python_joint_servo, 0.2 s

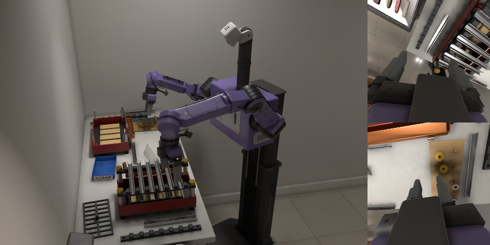R joints 143 125 57 126 -59 -135 69, 339 -506 1011, 20 -4 -98, -25 -97 -2, 35. L joints 141 18 17 64 5 -98 36, 601 300 1162, 0 0 -100, 0 -100 0, 94. Torso joints 781. Base. Camera 1119 1343 1975, -43 -78 -46, -87 49 -1
right.servo_j([2.504, 2.185, 1.003, 2.194, -1.026, -2.350, 1.198])
right.gripper.move(0.035)
left.servo_j([2.459, 0.313, 0.299, 1.112, 0.089, -1.706, 0.636])
left.gripper.move(0.094)
torso.move(0.781)
base.move(0.000, 0.000, 0.000)

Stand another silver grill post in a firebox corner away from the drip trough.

right.servo_j([2.424, 2.418, 1.118, 2.231, -1.181, -2.320, 1.087])
left.servo_j([2.460, 0.313, 0.298, 1.112, 0.088, -1.705, 0.636])
